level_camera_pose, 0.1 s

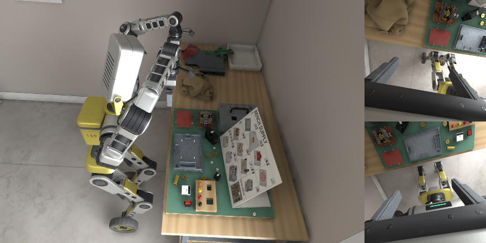R -13 725 764, 0 100 0, -3 0 -100, 110. L 11 805 1134, 7 99 -15, -8 -15 -99, 110. Base. Camera 1988, 4 76 64, 100 -5 0
R497681441500600500497500400110 L503701534507599485492485401110 B500500500

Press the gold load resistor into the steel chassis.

L503710539507597477484479404110
